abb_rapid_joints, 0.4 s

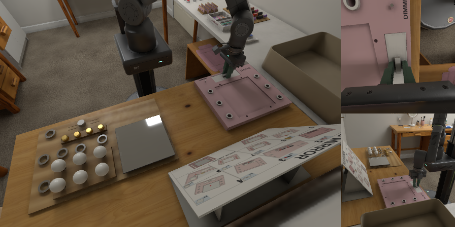R joints -52 48 98 0 34 -38, 388 317 39, 0 0 -100, -100 -1 0, 19. Torso joints 464. Base. Camera 858 -136 553, -56 19 -81, 36 93 -3
MoveAbsJ [-52.2,48.1,97.5,-0.1,34.0,-38.5], vmax, fine, tool0;
g_MoveTo 19.0;
Set_torso [464.1];
Set_base [0.0,0.0,0.0];

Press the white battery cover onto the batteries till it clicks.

MoveAbsJ [-52.0,46.4,97.8,-0.4,35.4,-37.9], vmax, fine, tool0;
g_MoveTo 23.7;
Set_base [0.1,-0.2,0.0];
